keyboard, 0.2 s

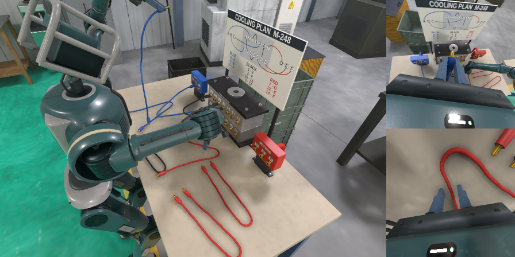R 73 789 757, -8 100 2, -40 -1 -92, 31. L -127 210 954, 81 58 10, 11 2 -99, 16. Base. Camera 808, 0 67 75, 100 -1 0

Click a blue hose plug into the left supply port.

R> r12 L> x16
